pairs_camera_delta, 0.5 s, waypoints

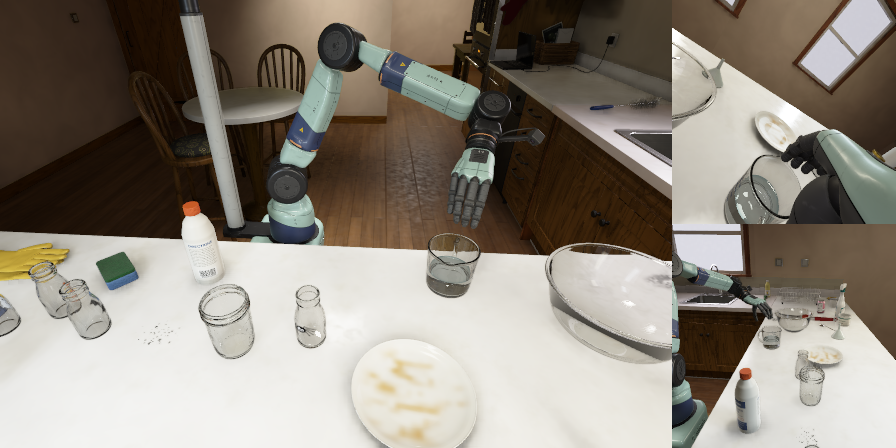R 285 -17 746, -10 95 30, -39 24 -89, 78, tips 15 1 124, 21 94 126, 4 94 125, -12 94 122, -28 95 107. Camera 554, -3 -84 -55

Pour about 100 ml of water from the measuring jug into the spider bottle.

position x=+2 y=+31 z=+20 rotation rx=+0.0 ry=-0.1 rz=+0.0 grip=+1 thumb thumb_x=+0 thumb_y=+0 thumb_z=+0 index index_x=+0 index_y=+0 index_z=-1 ring ring_x=+0 ring_y=+0 ring_z=+0 little little_x=+0 little_y=+0 little_z=+0
